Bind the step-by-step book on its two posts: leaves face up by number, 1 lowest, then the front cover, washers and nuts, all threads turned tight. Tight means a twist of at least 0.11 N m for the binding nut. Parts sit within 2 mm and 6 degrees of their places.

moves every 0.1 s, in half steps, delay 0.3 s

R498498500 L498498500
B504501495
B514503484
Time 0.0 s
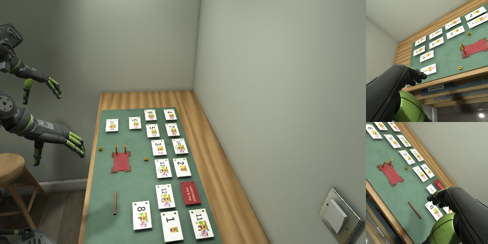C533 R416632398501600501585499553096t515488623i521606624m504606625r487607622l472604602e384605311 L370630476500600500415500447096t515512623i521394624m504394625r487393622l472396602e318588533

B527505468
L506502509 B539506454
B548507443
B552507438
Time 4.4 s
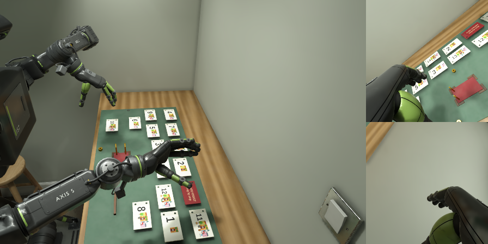C533 R514632383592535481529475592096t515488623i521606624m504606625r487607622l472604602e404624324 L424630472500600501402500481096t515512623i521394624m504394625r487393622l472396602e396588543

R487558499542540560500e527474519
R480546500537540555500e523474520 Le500500500
R476534501531538548500e518474518
R476526501526536543500e518474518
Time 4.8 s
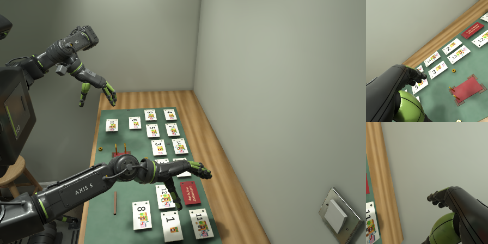C533 R513650382554582482569468565096t515488623i521606624m504606625r487607622l472604602e411618329 L424630472500600501402500481096t515512623i521394624m504394625r487393622l472396602e396588543

R478518501521532538500e516474517
R478510501517530531500e511480512
R480506500514526526500e508482510
R484504500509520521500e508486510
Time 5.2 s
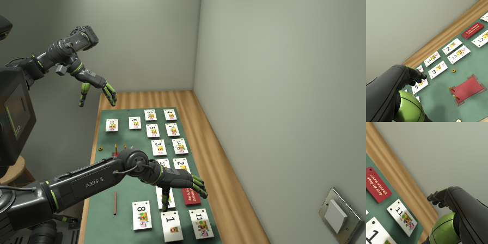C533 R507658383519598492592485537096t515488623i521606624m504606625r487607622l472604602e414613332 L424629472500600501402500481096t515512623i521394624m504394625r487393622l472396602e396588543

R488500501505514515500e506488509
R490498502504510509500
hold
R496498501
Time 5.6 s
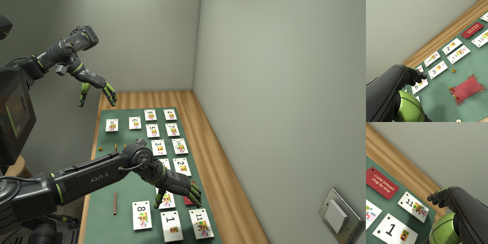C533 R503660383502600499598499521096t515488623i521606624m504606625r487607622l472604602e416609334 L424629472500600501402500481096t515512623i521394624m504394625r487393622l472396602e396588543

hold
hold
R498496500500500500500
hold
Ri501500500r500494501l500499501
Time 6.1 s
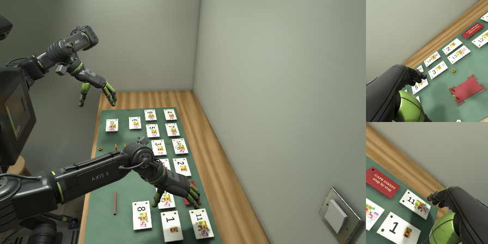C533 R502660383500600500598500519096t515488623i521606624m504606625r487607622l472604602e416609334 L424629472500600501402500481096t515512623i521394624m504394625r487393622l472396602e396588543

Ri502500500m501500500r500467498l502482507
Rm502500500r502439474l505451500
Ri502500500r502445453l507438474
Rr504470452l505457454
Rr502495472l503486461
Rr500499491l501500482
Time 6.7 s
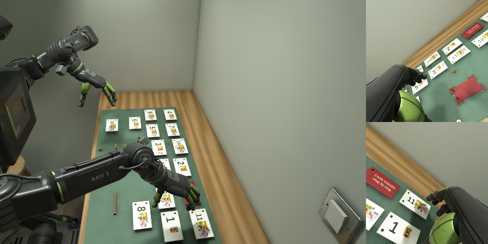C533 R502660383500600500598500519096t515488623i523606624m505606625r486555608l473567608e416609334 L424629472500600501402500481096t515512623i521394624m504394625r487393622l472396602e396588543

Rr500500495l501500494
R497504503t500510501i500486501m500489500l501500496 L500504508500502500500t500490501i500510501m500511500r500511500l500508504
R497518503t500512501i500485501m500488500 L501514524498506500500t500489501i500512501m500512500r500512500l500509505
R494536501t500514501i500487500m500488500 L506530544494510499500t500486501i500513500m500512500r500512500
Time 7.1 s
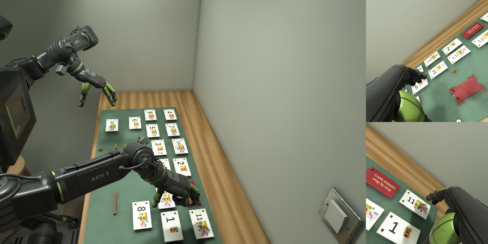C533 R502660383500600500598500519096t515488623i524605624m506606625r490540569l479539563e416609334 L424629472500600501402500481096t515512623i521394624m504394625r487393622l472396602e396588543

R494556501t500512500i500491500m500488500 L510546565492516500500t500488500i500511500m500512500r500512500l501507503
R494564501502502498500t500506500i500495500m500490500 L513554579492518500500t500496500i500502500m500502500r500507500l501506502
R494562501t500505500i500496500m500495500 L515560585489520498500t500483500i500508501m500505500r500507500l500508502
R494550501t500503500 L514562583489522498500t500497500i500502500m500501500r500503500l500505501
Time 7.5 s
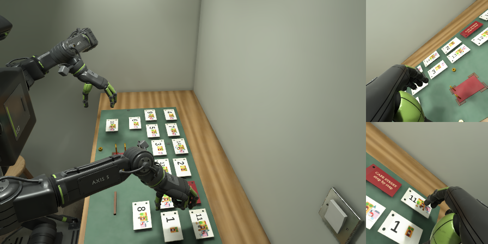C533 R502668383500600500598500519072t515503624i524588625m506591625r490540566l479539559e416612334 L426636480499600497401499489072t515497625i521410625m504409625r488409622l472405607e389597554

R496538501t500513500i499494500m500496500r500501498l500500499 L515562585492522500500t501483499i500510500m500506500
R498524500t500503500i500498500m500498500r500500499l500500501e505502505 L515562585492520500500t500504500i500500499m500503500e400542541
Rt500499500i500501500r500500501l500500501 L517564584490520500500e407530531
Rr500500501 L516560580490522500500i500497500m500501500
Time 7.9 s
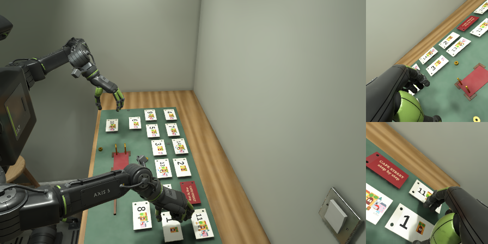C533 R501679383501600500598499518062t515508624i524584625m506586625r490540566l479539559e416617334 L429648496498600490400498503058t515487625i521415626m504412625r488415622l472413609e368613571

R498498500 L515558579492520500500
L513550569493518497500
L509536549493514497500
L505522530
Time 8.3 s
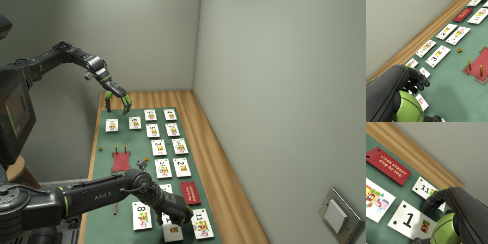C533 R501681383501600500598499518059t515510625i524584625m506584625r490540566l479539560e417616334 L432663514495598483402498519059t515490625i521416625m504415625r488415622l472413609e351619575

L500508510500502500500
hold
L498496498
hold
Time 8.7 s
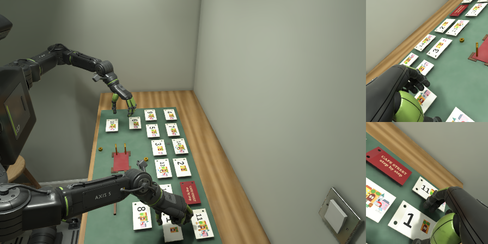C533 R501681383501600500598499518059t515510625i524584625m506584625r490540566l479539560e417616334 L434670523494598480404500527060t515490625i521416626m504416625r488415622l472413609e347620576

hold
hold
R496496499 L496496499
hold
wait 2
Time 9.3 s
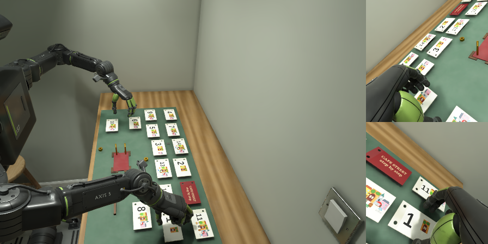C533 R501681383501600500598499518059t515510625i524584625m506584625r490540566l479539560e416616334 L434670523494598480404500527060t515490625i521416626m504416625r488415622l472413609e347620576

R500504500
R500512500
R500516498
R500514498
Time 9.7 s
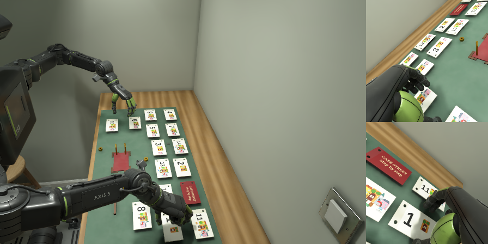C533 R501682383501600500598499518059t515510625i524584625m506584625r490540566l479539560e416616334 L434670523494598480404500527060t515490625i521416626m504416625r488415622l472413609e347620576

R498508498
hold
hold
hold
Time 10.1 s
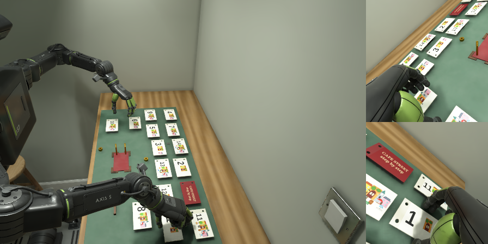C533 R501685382501600500598499518059t515510625i524584625m506584625r490540566l479539560e417618335 L434670523494598480404500527060t515490625i521416626m504416625r488415622l472413609e347620576

Rt500512500i500488500m501488500
hold
Rt500512500i500489500m500489500
Rt500503499i500500499m500499499l500500499
Rt501509498i500499499m499496498r500500497l500500497
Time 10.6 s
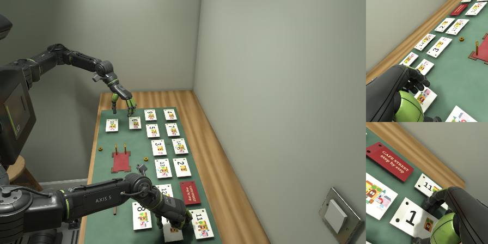C533 R501685382501600500598499518043t515518625i524575626m507576626r490540566l479539560e417618335 L434670523494598480404500527060t515490625i521416626m504416625r488415622l472413609e347620576

Rt501515497i499496499m499493497l501500497
Rr500500497
Rr500500497l501501497
hold
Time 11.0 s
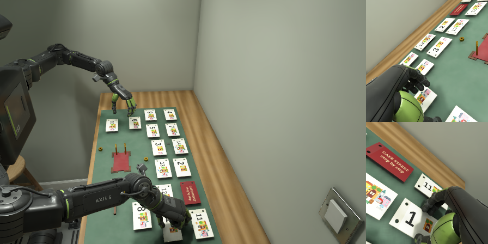C533 R501685382501600500598499518042t515518624i524574625m506576625r490540564l479539558e417618335 L434670523494598480404500527060t515490625i521416626m504416625r488415622l472413609e347620576

Rr500500497l500500498
R498488500r500500497l500500498
R498470500
R495448507r500501497l500501498
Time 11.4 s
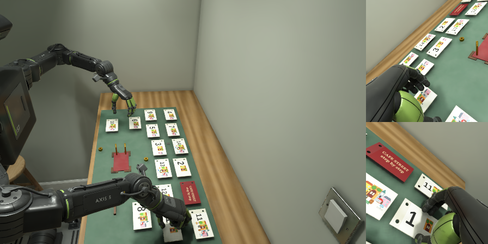C533 R501685382501600500598499518042t514519624i523574625m506576625r490540561l479540555e417618335 L434670523494598480404500527060t515490625i521416626m504416625r488415622l472413609e347620576

R487434515
R473434535
R455452557r499501499l500501499
R447472573e508484510
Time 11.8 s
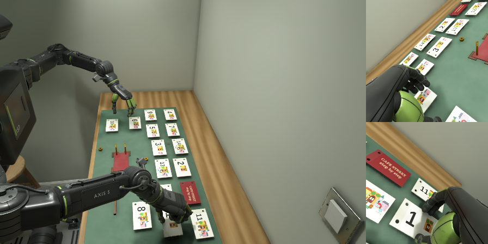C533 R500675384501600501598499518042t514519624i523574625m506576625r490541557l479541552e416615334 L434670523494598480404500527060t515490625i521416626m504416625r488415622l472413609e347620576

R442488580e516486519
R439496583r500502499l500500499e519488522
R437498584
R438498581
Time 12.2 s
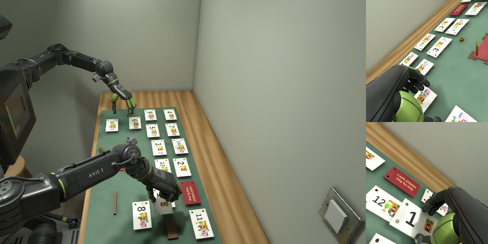C533 R490669399501600500598499518042t514519624i523574625m506576625r490542557l478542552e417611335 L434670523494598480404500527060t515490625i521416626m504416625r488415622l472413609e347620576

R438498581 L498496498
R438500581
R440500581500502502500e537494557
R440498581e537486564
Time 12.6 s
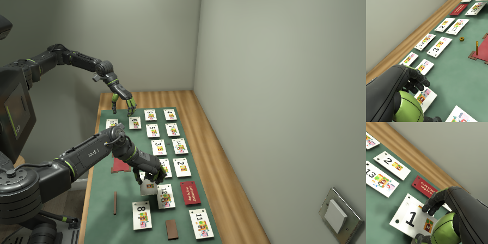C533 R476669418501600500598499518042t514519624i523574625m506576625r490543556l478542551e423610342 L434670523494598480404500527060t515490625i521416626m504416625r488415622l472413609e347620576

R438498581
R438498581
R438498581
R440500579e527498586
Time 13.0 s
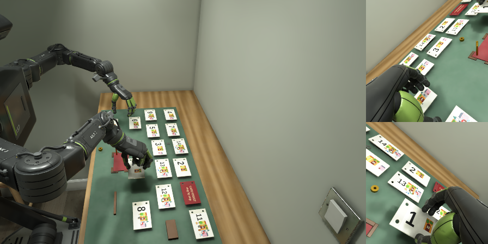C533 R463669436500600500599500517042t514519624i523574625m506576625r490543556l478541551e431608356 L434670523494598480404500527060t515490625i521416626m504416625r488415622l472413609e347620576

R445498576e521494587
R454500561e514496573
R466504540502500500500
R482504520
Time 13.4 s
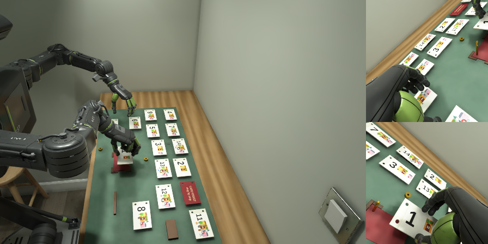C533 R451669454500600500599500517042t514519624i523574625m506576625r490543556l478541551e437608375 L434670523494598480404500527060t515490625i521416626m504416625r488415622l472413609e347620576

R493502506
R498500498500500500500
hold
hold
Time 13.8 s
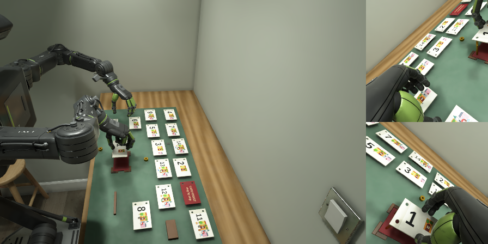C533 R446670461501600501599499517042t514519624i523574625m506576625r490543556l478541551e438609382 L434670523494598480404500527060t515490625i521416626m504416625r488415622l472413609e347620576

hold
hold
R499498496
hold
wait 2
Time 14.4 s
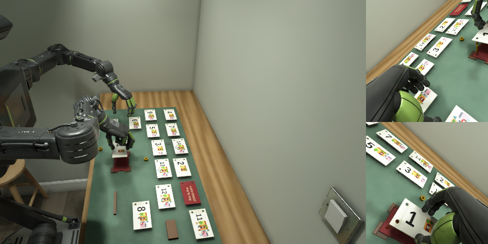C533 R446670461501600501599499517042t514519624i523574625m506576625r490543556l478541551e438609382 L434670523494598480404500527060t515490625i521416626m504416625r488415622l472413609e347620576

R498502498
R498506500500498500500
R498506500
R500504498
R499502496
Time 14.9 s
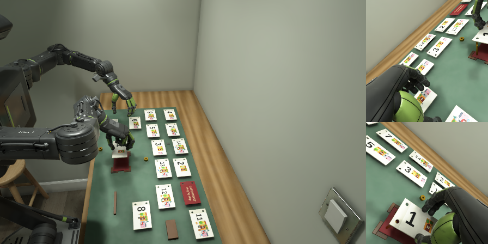C533 R446671461500600501598499517042t514519624i523574625m506576625r490543556l478541551e438609382 L434670523494598480404500527060t515490625i521416626m504416625r488415622l472413609e347620576

R497502497
hold
hold
R500498498
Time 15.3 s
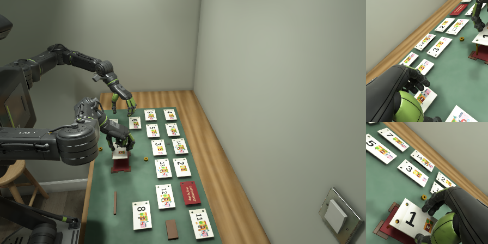C533 R446672461500600501598499518042t514519624i523574625m506576625r490543556l478541551e438610382 L434670523494598480404500527060t515490625i521416626m504416625r488415622l472413609e347620576

hold
R500500498
R498510498
R498522498
R500528498
R500530498
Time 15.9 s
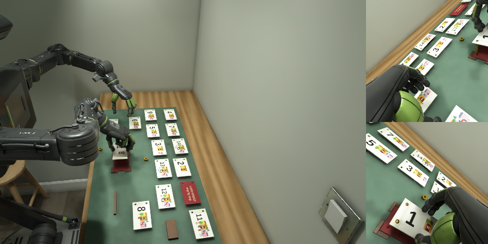C533 R446673461500600501598499518042t514519624i523574625m506576625r490543556l478541551e438611382 L434670523494598480404500527060t515490625i521416626m504416625r488415622l472413609e347620576

R498530498
R498530498
R497528497
R497526497e501510506
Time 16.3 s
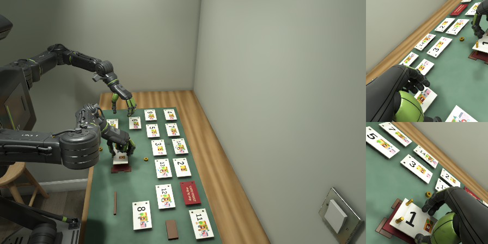C533 R446680461500600501598500517042t514519624i523574625m506576625r490543556l478541551e438615383 L434670523494598480404500527060t515490625i521416626m504416625r488415622l472413609e347620576

R500514498
R500502498
hold
hold
